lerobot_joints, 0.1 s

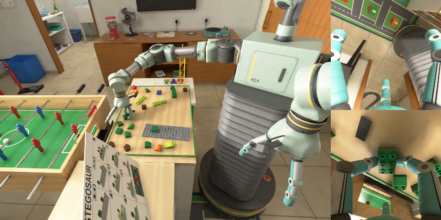R joints 74 71 -90 63 -114 88 102, 432 -625 29, 0 0 -100, 73 69 0, 91, tips 0 -23 145, 21 15 147, -98 56 127. L joints 112 26 -98 81 -110 117 -74, 530 137 305, 0 0 -100, 0 -100 0, 142, tips 0 82 147, 71 -41 147, -71 -41 147. Torso joints 333. Base. Camera 894 92 708, -59 -51 -62, -62 78 -5
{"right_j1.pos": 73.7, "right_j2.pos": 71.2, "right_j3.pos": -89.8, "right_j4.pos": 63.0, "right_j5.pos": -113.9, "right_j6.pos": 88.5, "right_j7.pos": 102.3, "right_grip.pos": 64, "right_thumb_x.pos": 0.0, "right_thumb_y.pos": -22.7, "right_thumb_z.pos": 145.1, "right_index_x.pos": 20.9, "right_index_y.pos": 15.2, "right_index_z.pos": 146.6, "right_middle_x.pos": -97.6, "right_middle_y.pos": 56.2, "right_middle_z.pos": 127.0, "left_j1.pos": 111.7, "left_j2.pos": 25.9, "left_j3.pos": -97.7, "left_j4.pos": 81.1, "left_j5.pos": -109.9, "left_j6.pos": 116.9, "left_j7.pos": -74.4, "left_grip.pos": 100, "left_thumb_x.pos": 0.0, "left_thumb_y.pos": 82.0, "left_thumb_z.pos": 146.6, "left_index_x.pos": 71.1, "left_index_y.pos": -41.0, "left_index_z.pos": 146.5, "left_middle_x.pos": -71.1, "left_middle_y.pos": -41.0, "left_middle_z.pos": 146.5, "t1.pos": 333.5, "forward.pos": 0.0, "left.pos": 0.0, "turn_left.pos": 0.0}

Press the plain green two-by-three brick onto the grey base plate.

{"right_j1.pos": 73.7, "right_j2.pos": 71.2, "right_j3.pos": -89.7, "right_j4.pos": 63.1, "right_j5.pos": -113.9, "right_j6.pos": 88.5, "right_j7.pos": 102.3, "right_grip.pos": 54, "right_thumb_x.pos": 0.0, "right_thumb_y.pos": -17.9, "right_thumb_z.pos": 143.2, "right_index_x.pos": 16.0, "right_index_y.pos": 4.2, "right_index_z.pos": 142.6, "right_middle_x.pos": -97.8, "right_middle_y.pos": 56.4, "right_middle_z.pos": 126.7, "left_j1.pos": 111.7, "left_j2.pos": 25.9, "left_j3.pos": -97.7, "left_j4.pos": 81.1, "left_j5.pos": -109.9, "left_j6.pos": 116.9, "left_j7.pos": -74.4, "left_grip.pos": 100, "left_thumb_x.pos": 0.0, "left_thumb_y.pos": 82.0, "left_thumb_z.pos": 146.6, "left_index_x.pos": 71.1, "left_index_y.pos": -41.0, "left_index_z.pos": 146.5, "left_middle_x.pos": -71.1, "left_middle_y.pos": -41.0, "left_middle_z.pos": 146.5, "t1.pos": 333.5, "forward.pos": 0.0, "left.pos": -0.2, "turn_left.pos": 0.0}
